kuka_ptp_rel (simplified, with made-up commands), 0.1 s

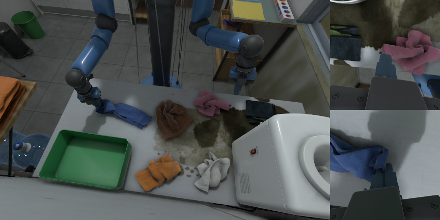R joints 7 7 82 2 -91 -28, 472 -260 810, -2 3 -100, 35 -94 -4, 6. L joints 35 -4 121 -2 -102 -46, 375 432 953, 18 17 -97, -15 -97 -20, 0. Torso joints 762. Base. Camera 823 145 1540, -45 -5 -89, -14 99 2

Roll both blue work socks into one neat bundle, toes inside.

R: PTP_REL {A1 0.66, A2 1.76, A3 -2.35, A4 0.81, A5 -0.21, A6 -3.04}
R: GRIP(0.0)
L: PTP_REL {A1 0.07, A2 -0.02, A3 0.03, A4 0.04, A5 0.00, A6 -0.05}
